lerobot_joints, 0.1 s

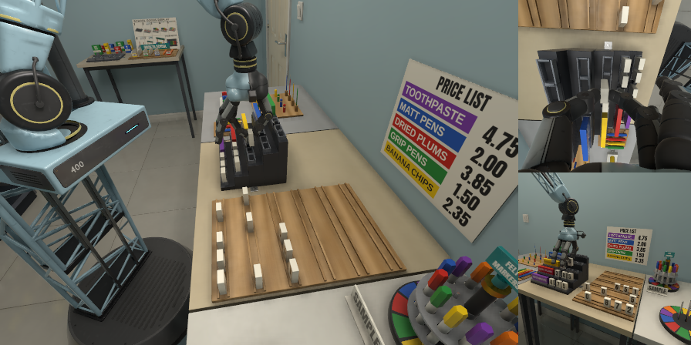R joints -67 26 -48 123 30 42 155, 526 234 169, 0 1 -100, -91 -40 -1, 9, tips 0 -18 175, 30 96 176, 0 14 178, -30 94 176. Torso joints 545. Base. Camera 748 -404 525, -23 76 -61, 96 27 -3
{"j1.pos": -66.9, "j2.pos": 26.1, "j3.pos": -48.2, "j4.pos": 123.3, "j5.pos": 29.9, "j6.pos": 42.2, "j7.pos": 155.0, "grip.pos": 6, "thumb_x.pos": 0.0, "thumb_y.pos": -17.6, "thumb_z.pos": 175.2, "index_x.pos": 30.3, "index_y.pos": 96.1, "index_z.pos": 175.6, "middle_x.pos": 0.0, "middle_y.pos": 14.4, "middle_z.pos": 177.7, "ring_x.pos": -30.3, "ring_y.pos": 94.3, "ring_z.pos": 176.0, "t1.pos": 545.5, "forward.pos": 0.0, "left.pos": 0.0, "turn_left.pos": 0.0}

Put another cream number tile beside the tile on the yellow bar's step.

{"j1.pos": -66.6, "j2.pos": 26.4, "j3.pos": -47.9, "j4.pos": 123.3, "j5.pos": 30.1, "j6.pos": 42.4, "j7.pos": 154.7, "grip.pos": 0, "thumb_x.pos": 0.0, "thumb_y.pos": -9.4, "thumb_z.pos": 172.4, "index_x.pos": 30.3, "index_y.pos": 95.7, "index_z.pos": 175.8, "middle_x.pos": 0.0, "middle_y.pos": 1.1, "middle_z.pos": 171.6, "ring_x.pos": -30.3, "ring_y.pos": 94.4, "ring_z.pos": 175.9, "t1.pos": 545.4, "forward.pos": -0.2, "left.pos": 0.0, "turn_left.pos": 0.0}
